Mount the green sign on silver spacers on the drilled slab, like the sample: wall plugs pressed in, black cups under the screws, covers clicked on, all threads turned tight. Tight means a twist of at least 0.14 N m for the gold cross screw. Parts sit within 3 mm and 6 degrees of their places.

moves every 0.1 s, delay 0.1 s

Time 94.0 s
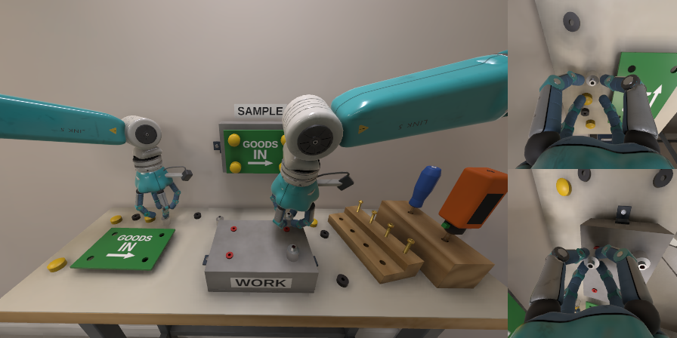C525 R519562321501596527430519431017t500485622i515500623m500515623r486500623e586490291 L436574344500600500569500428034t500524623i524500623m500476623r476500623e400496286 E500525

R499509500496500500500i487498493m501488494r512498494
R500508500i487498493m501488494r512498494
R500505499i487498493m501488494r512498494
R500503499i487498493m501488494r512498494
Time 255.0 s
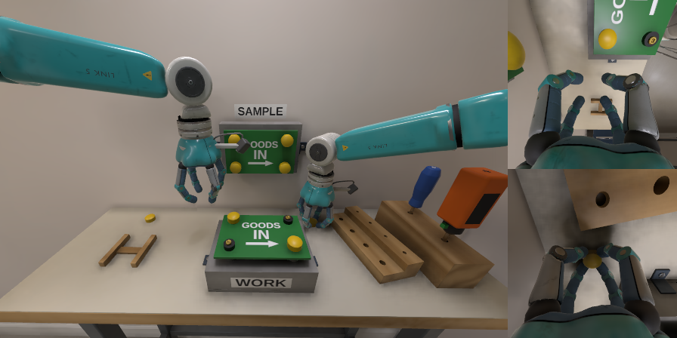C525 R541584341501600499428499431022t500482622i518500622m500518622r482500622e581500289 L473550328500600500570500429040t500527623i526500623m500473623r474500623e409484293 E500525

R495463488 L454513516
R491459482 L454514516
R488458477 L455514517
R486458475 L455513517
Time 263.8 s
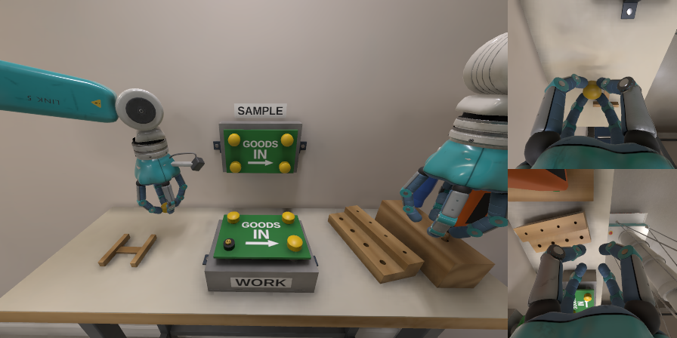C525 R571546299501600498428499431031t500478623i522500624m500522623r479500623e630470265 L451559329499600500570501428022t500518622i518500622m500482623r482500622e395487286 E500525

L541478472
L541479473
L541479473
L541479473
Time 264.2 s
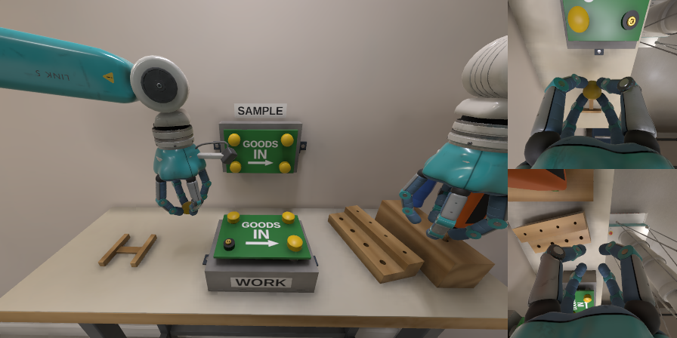C525 R571547299501600499428500431031t500478623i522500624m500522623r479500623e630470266 L469550317499600501570501428022t500518622i518500622m500482623r482500622e402484290 E500525

L536484475
L531490479
L523499485499500499500
L514506490
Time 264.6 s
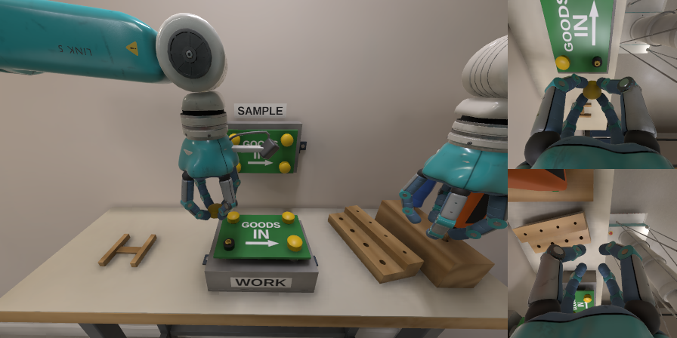C525 R571547299501600499428500431031t500478623i522500624m500522623r479500623e630470266 L484545307500600501570501428022t500518622i518500622m500482623r482500622e413482294 E500525

L507513494
L503516497
L501513499i489501495m500512494r511501495
L500507499i489501495r511501495
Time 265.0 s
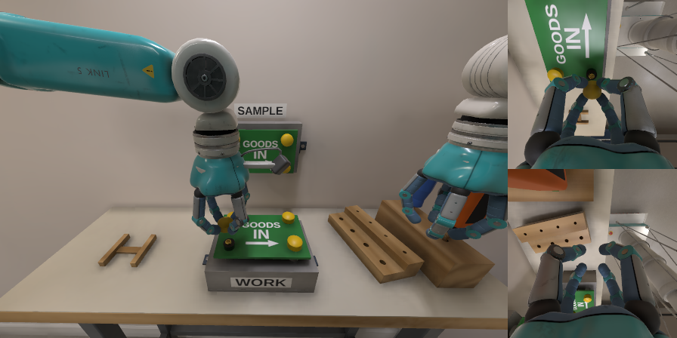C525 R571547299501600499428500431031t500478623i522500624m500522623r479500623e630470266 L487551305500600500570500428022t500518622i518500622m500482623r482500622e417486294 E500525

L499504499i489501495r511501495
L500503499i489501495r511501495
L500501500i489501495r511501495
Li489502495r511502495
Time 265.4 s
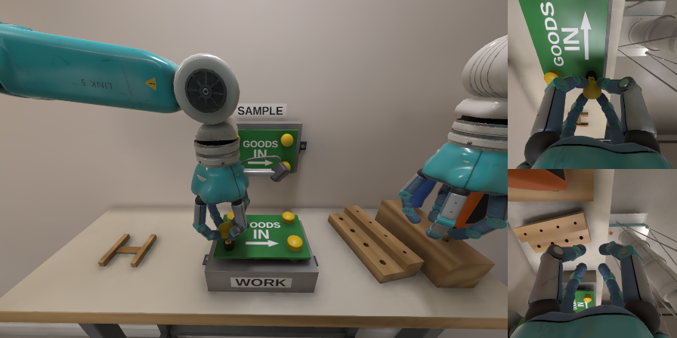C525 R571547299501600499428500431031t500478623i522500624m500522623r479500623e630470266 L487553305500600500570500428022t500518622i518500622m500482622r482500622e417487294 E500525

Li489502495r511502495
L500499499i489502495r511502495
Li489502495r511502495
Li489502495r511502495
Li489502495r511502495
Li489502495r511502495
L500499499502500501500i489502495r511502495
L500504497508500501500i489502495r511502495
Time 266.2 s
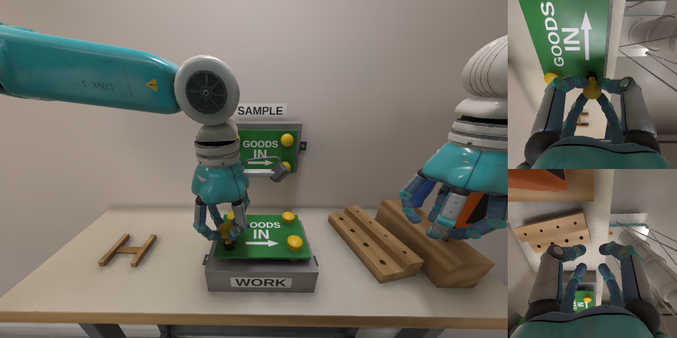C525 R571547299501600499428500431031t500478623i522500624m500522623r479500623e630470266 L487553305500600500570500428022t500518622i518500622m500482622r482500622e417488294 E500525

L501509495514500500500i489502495r511502495
L501511494516500500500i489502495r511502495
L502511495516500500500i489502495r511502495
L502509497510500499500t500492496i489502495m500511495r511502495
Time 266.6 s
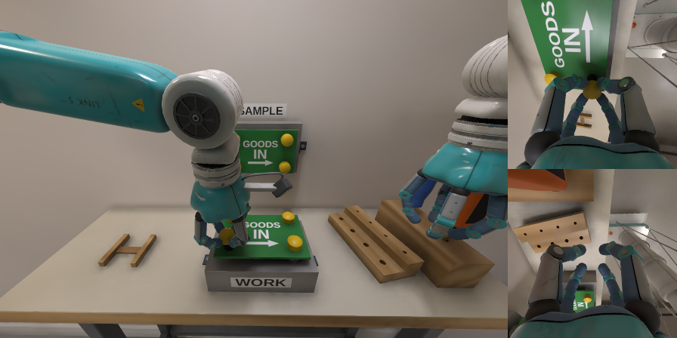C525 R571547299501600499428500431031t500478623i522500624m500522623r479500623e630470266 L487556305499599514570511429022t500518622i518500622m500482622r482500622e417489294 E500525

L501506499i489502495r511502495
L499503502i489502495r511502495
L499501505499500500500i489502495r511502495
L500500505494500500500i489502495r511502495
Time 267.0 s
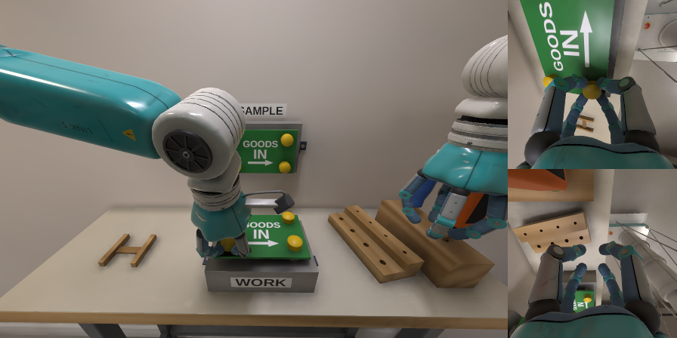C525 R571547299501600499428500431031t500478623i522500624m500522623r479500623e630470266 L488560305500597526570518431022t500517622i518500622m500482622r483500622e418491293 E500525

L500500503488500501500i489502495r511502495
L500500503484500501500i489502495r511502495
L500500502485500500500i489502495r511502495
L500501500490500499500i489502495r511502495
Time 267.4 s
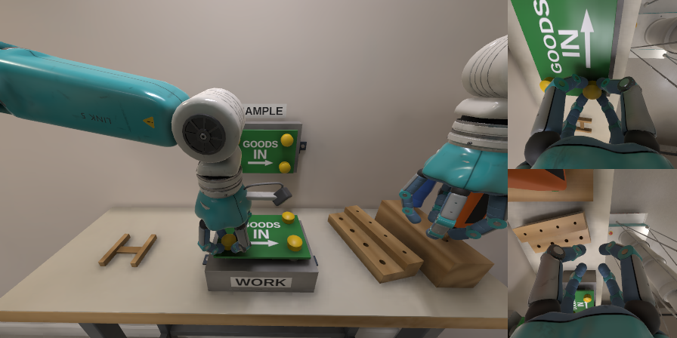C525 R571547299501600499428500431031t500478623i522500624m500522623r479500623e630470266 L488561306499599513570510429022t500517622i518500622m500482622r482500622e418491294 E500525

L500501499495500500500i489502495r511502495
L500501499498500500500i489502495r511502495
Li489502495r510502496
Li489502496r511502496
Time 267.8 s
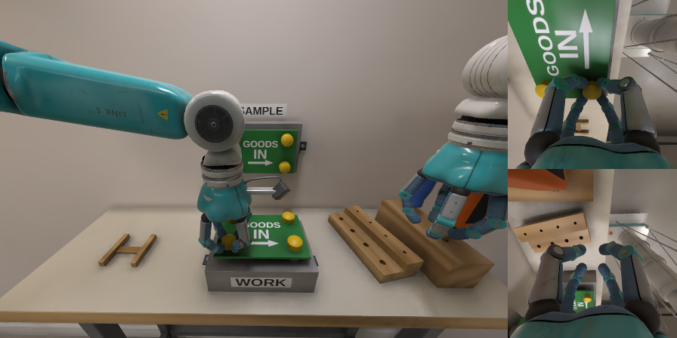C525 R571547299501600499428500431031t500478623i522500624m500522623r479500623e630470266 L488561306500600500570500428022t500517622i518500622m500482622r483500622e419491293 E500525

Li489502496r511502496
Li489502495r511502495
Li489502495r511502495
Lt500494497i492502496m500509496r508502496
L500499499t500498499i497501499m500503499r503501499
L500498499t500501500i501500500m500499500r499500500
Lt500502500i502500500m500498500r498500500
L500497499t500503500i503500500m500497500r497500500
L499492499
L500488499t500498501i497500501m500504501r503500501
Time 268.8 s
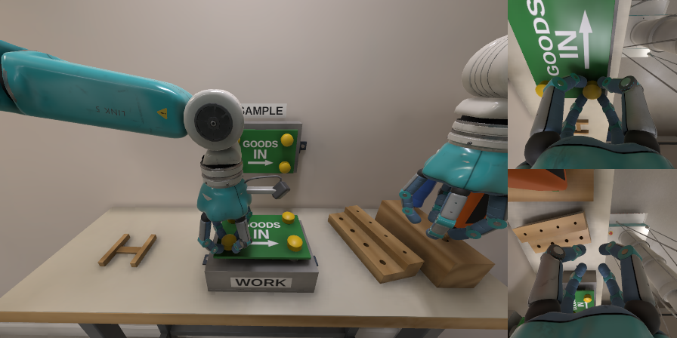C525 R571547299501600499428500431031t500478623i522500624m500522623r479500623e630470266 L488561305500600500570500428026t500519622i520500623m500480623r481500623e419491293 E500525

L500490499m500504501
Lt500497501i496500500m500505500
L500497499t500497500
L500499499t500496498i494500497m500507497r506500497
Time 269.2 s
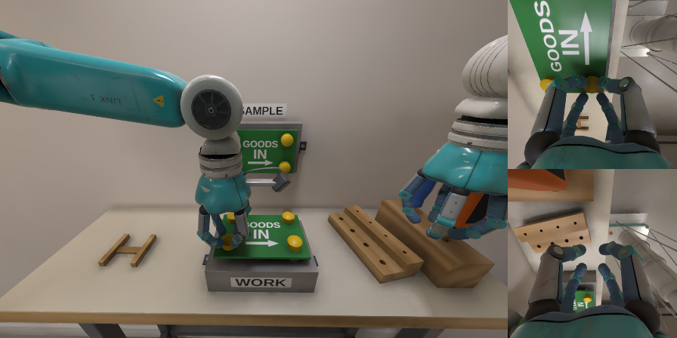C525 R571547299501600499428500431031t500478623i522500624m500522623r479500623e630470266 L488557305500600500570500428023t500518623i518500623m500482624r482500624e418489294 E500525

L500502500t500497500i497500500m500502500r503500500
L500505499t500498499i496500499m500504498r505500498
L500507499t500495498i493500497m500507497r508500497
L500509499t500496498i494500497m500507497r507500497
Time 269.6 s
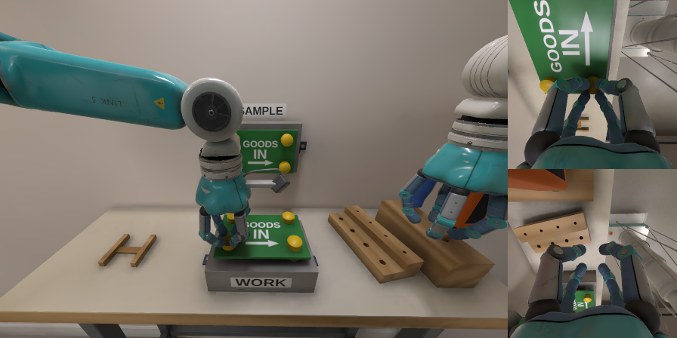C525 R571547299501600499428500431031t500478623i522500624m500522623r479500623e630470266 L488558306500600500570500428015t500515623i515500623m500486622r485500623e418490294 E500525

L500512498
L500514498
L500514498
hold
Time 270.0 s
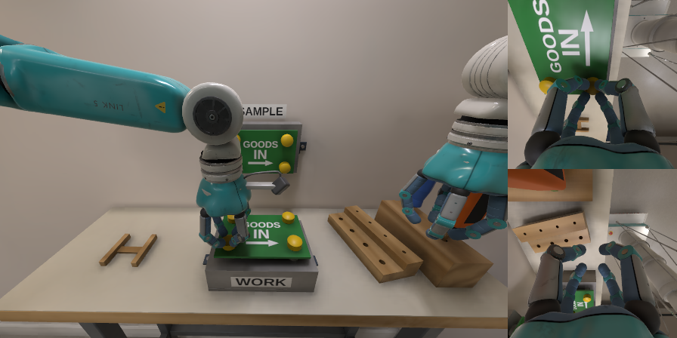C525 R571547299501600499428500431031t500478623i522500624m500522623r479500623e630471266 L488559306500600501570501428014t500514622i515500622m500486622r485500622e419490294 E500525

hold
L500509498t500498499i495500498m500506498r507500497
L500504498t500502500i500500499m500501499r501500499
L500500498t500507501i505500501m500495501r496500500
L500494498t500508502i507500502m500493501r494500501
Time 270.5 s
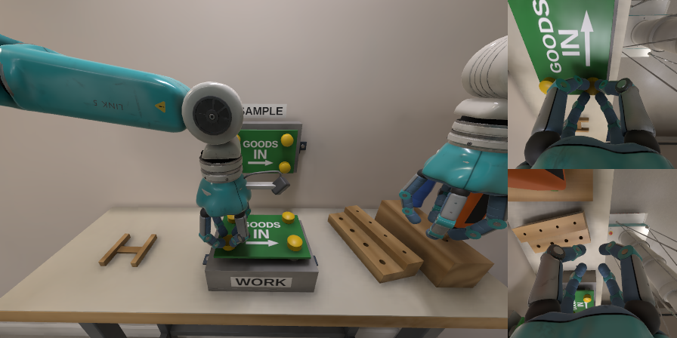C525 R571547299501600499428500431031t500478623i522500624m500522623r479500623e630471266 L488559306500600501570501428015t500514622i515500622m500486622r485500622e418490294 E500525

L500486498t500507502i507500502m500492502r493500502
L500479499t500503501i504500501m500495501
L498477500r498500500
L494478500
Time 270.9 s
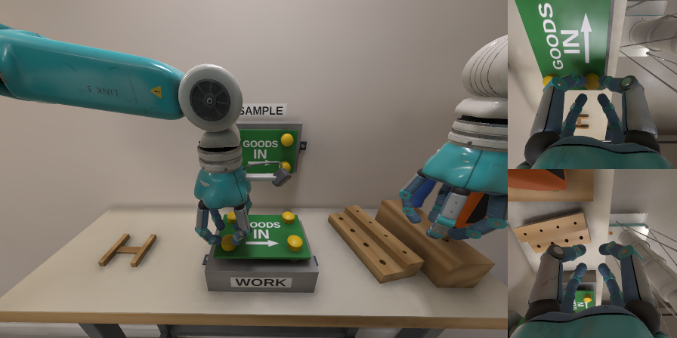C525 R571547299501600499428500431031t500478623i522500624m500522623r479500623e630470266 L488554305500600500570500428030t500522623i521500623m500479623r479500623e418487294 E500525

L487481500
L478484500
L468487501
L459490502
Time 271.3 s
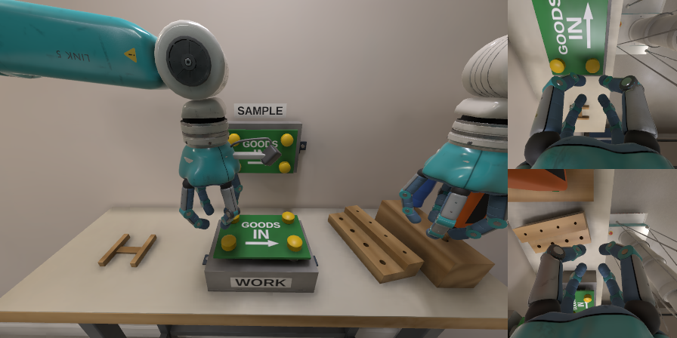C525 R571547299501600499428500431031t500478623i522500624m500522623r479500623e630470266 L482546306500600500570500428031t500522623i522500623m500478623r478500623e412482294 E500525

L454494502
L451496502
L450496502
L451496502
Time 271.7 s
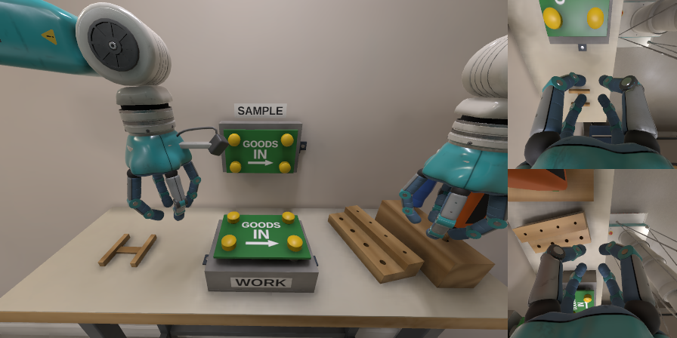C525 R571547299501600499428499431031t500478623i522500624m500522623r479500623e630470266 L463543307500600500570500428031t500522623i522500623m500478623r478500623e394479287 E500525

L454498502
L458500502
L467505502
L477509501
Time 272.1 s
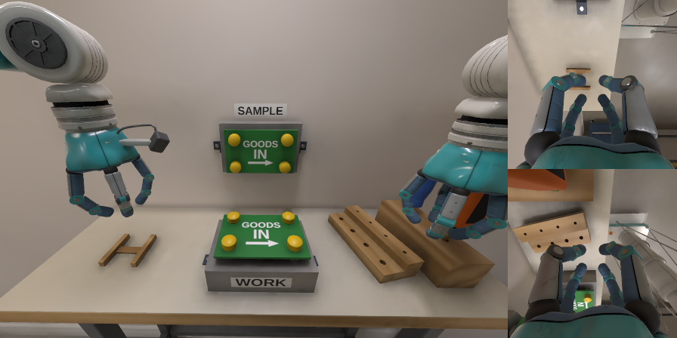C525 R571547299501600499428500431031t500478623i522500624m500522623r479500623e630470266 L442543308500600500570500428031t500522623i522500623m500478623r478500623e379476277 E500525

L486512501
L494513500
L498508499
hold
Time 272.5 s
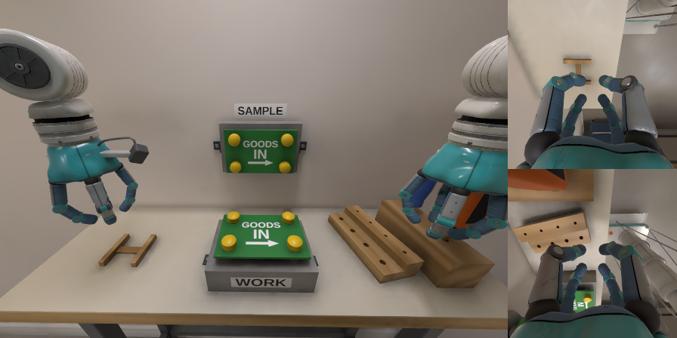C525 R571547299501600499428500431031t500478623i522500624m500522623r479500623e630470266 L435548309500600500570500428031t500522623i522500623m500478623r478500623e375477274 E500525

hold
hold
L500499500
hold
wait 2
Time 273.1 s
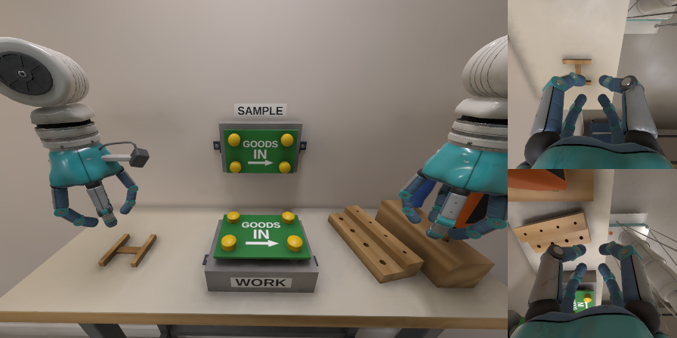C525 R571547299501600499428500431031t500478623i522500624m500522623r479500623e630470266 L435549309500600500570500428031t500522623i522500623m500478623r478500623e375478274 E500525

hold
hold
hold
hold
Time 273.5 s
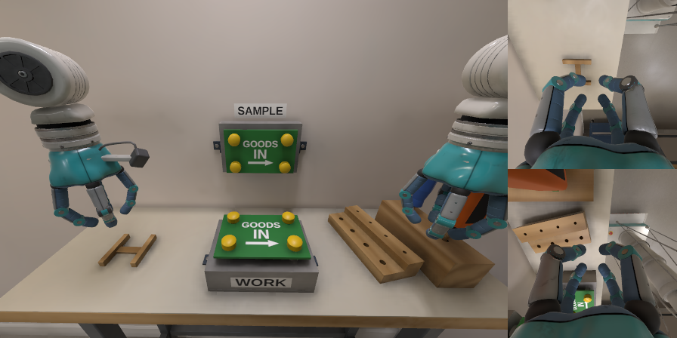C525 R571547299501600499428500431031t500478623i522500624m500522623r479500623e630470266 L435549309500600500570500428031t500522623i522500623m500478623r478500623e375478274 E500525

hold
hold
hold
hold
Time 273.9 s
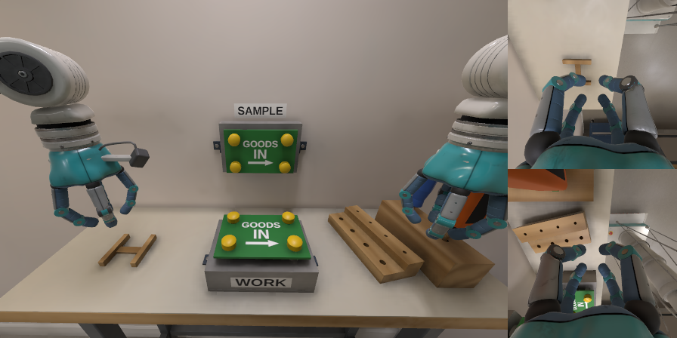C525 R571547299501600499428500431031t500478623i522500624m500522623r479500623e630470266 L435549309500600500570500428031t500522623i522500623m500478623r478500623e375478274 E500525

done
